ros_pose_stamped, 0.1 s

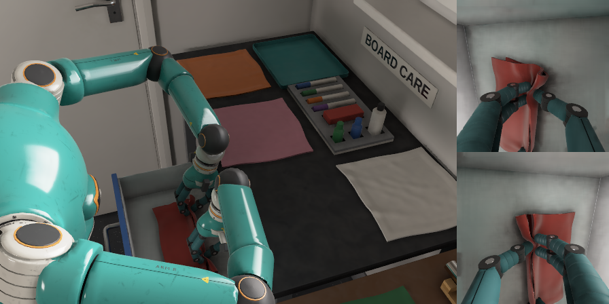R 383 -66 711, -30 1 -95, -95 -2 30, 2, tips 0 -8 143, 12 10 146, -12 10 145. L 385 87 709, -30 0 -95, 95 1 -30, 3, tips 0 9 143, 12 -11 146, -12 -12 146. Base. Camera 263 -681 1622, 21 70 -68, 96 -29 -1
right_pose: {position: {x: 0.3825, y: -0.0664, z: 0.7110}, orientation: {x: 0.705, y: -0.693, z: -0.111, w: 0.105}}
right_gripper: {position: 0.0016}
right_thumb: {thumb_x: 0.0000, thumb_y: -0.0083, thumb_z: 0.1428}
right_index: {index_x: 0.0115, index_y: 0.0104, index_z: 0.1461}
right_middle: {middle_x: -0.0115, middle_y: 0.0103, middle_z: 0.1455}
left_pose: {position: {x: 0.3852, y: 0.0866, z: 0.7092}, orientation: {x: -0.696, y: -0.701, z: 0.108, w: 0.109}}
left_gripper: {position: 0.0029}
left_thumb: {thumb_x: 0.0000, thumb_y: 0.0088, thumb_z: 0.1427}
left_index: {index_x: 0.0115, index_y: -0.0109, index_z: 0.1459}
left_middle: {middle_x: -0.0115, middle_y: -0.0115, middle_z: 0.1461}
base: {forward: 0.0000, left: 0.0000, turn_left: 0.000}

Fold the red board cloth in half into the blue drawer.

right_pose: {position: {x: 0.3754, y: -0.0685, z: 0.7181}, orientation: {x: 0.704, y: -0.692, z: -0.117, w: 0.113}}
right_gripper: {position: 0.0000}
right_thumb: {thumb_x: 0.0000, thumb_y: 0.0078, thumb_z: 0.1344}
right_index: {index_x: 0.0115, index_y: -0.0063, index_z: 0.1382}
right_middle: {middle_x: -0.0115, middle_y: -0.0053, middle_z: 0.1384}
left_pose: {position: {x: 0.3780, y: 0.0877, z: 0.7172}, orientation: {x: -0.695, y: -0.700, z: 0.116, w: 0.115}}
left_gripper: {position: 0.0000}
left_thumb: {thumb_x: 0.0000, thumb_y: -0.0070, thumb_z: 0.1347}
left_index: {index_x: 0.0115, index_y: 0.0043, index_z: 0.1391}
left_middle: {middle_x: -0.0115, middle_y: 0.0040, middle_z: 0.1391}
base: {forward: 0.0001, left: 0.0000, turn_left: 0.000}
